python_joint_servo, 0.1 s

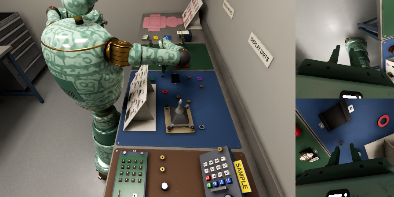R joints 73 46 -89 98 -134 95 -84, 455 -238 81, -1 0 -100, -95 -31 1, 32. L joints 101 64 -105 117 118 -97 79, 400 301 191, 0 0 -100, -7 -100 0, 30. Torso joints 417. Base. Camera -462 -746 848, 56 42 -71, 55 -83 -5
right.servo_j([1.278, 0.808, -1.545, 1.712, -2.342, 1.654, -1.458])
right.gripper.move(0.032)
left.servo_j([1.759, 1.117, -1.839, 2.050, 2.055, -1.689, 1.374])
left.gripper.move(0.030)
torso.move(0.417)
base.move(0.000, 0.000, 0.000)

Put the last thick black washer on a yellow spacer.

right.servo_j([1.225, 0.734, -1.551, 1.609, -2.360, 1.586, -1.447])
left.servo_j([1.759, 1.118, -1.838, 2.051, 2.055, -1.688, 1.374])
base.move(0.000, 0.000, 0.001)
